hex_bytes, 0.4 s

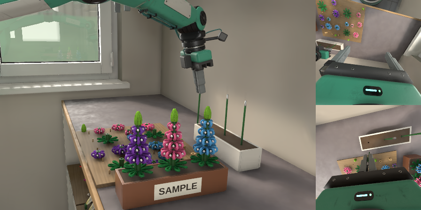R 136 173 895, 21 98 7, 37 -1 -93, 4. L -128 -73 1095, 0 100 0, -39 0 92, 110. Base. Camera 358, 1 25 97, 100 -2 0

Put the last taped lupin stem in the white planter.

9F58147B181782B802FFF801805800800800800000800800800
